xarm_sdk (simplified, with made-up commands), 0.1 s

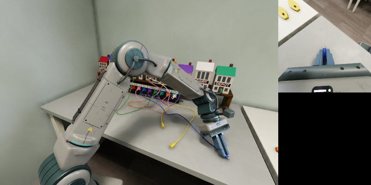R 284 -502 20, -51 -38 -77, -60 80 0, 10. Base. Camera -112 -253 430, 88 19 -43, 21 -98 1
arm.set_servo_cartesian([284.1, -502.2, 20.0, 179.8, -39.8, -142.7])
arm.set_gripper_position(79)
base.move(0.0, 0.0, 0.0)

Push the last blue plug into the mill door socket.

arm.set_servo_cartesian([291.0, -489.6, 42.8, 179.8, -39.8, -138.2])
arm.set_gripper_position(0)
base.move(-0.1, 0.0, 0.0)
